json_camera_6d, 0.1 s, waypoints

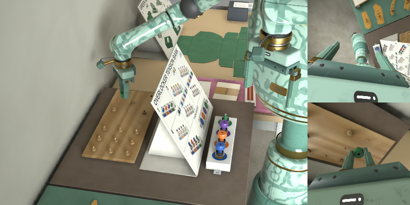R -113 -36 1974, 1 84 54, -39 -49 78, 29. L 267 -25 1194, 1 85 53, -66 -39 64, 110. Base. Camera 1080, -1 -85 -53
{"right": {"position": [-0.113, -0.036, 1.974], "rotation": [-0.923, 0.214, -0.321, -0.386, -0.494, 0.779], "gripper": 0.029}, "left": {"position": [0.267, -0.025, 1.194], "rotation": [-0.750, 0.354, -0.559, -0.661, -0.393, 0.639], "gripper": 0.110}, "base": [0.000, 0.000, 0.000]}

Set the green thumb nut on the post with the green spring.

{"right": {"position": [-0.113, -0.043, 1.914], "rotation": [-0.877, 0.262, -0.402, -0.480, -0.466, 0.744], "gripper": 0.021}, "left": {"position": [0.266, -0.024, 1.194], "rotation": [-0.750, 0.354, -0.559, -0.661, -0.394, 0.639], "gripper": 0.110}, "base": [0.000, 0.000, 0.001]}
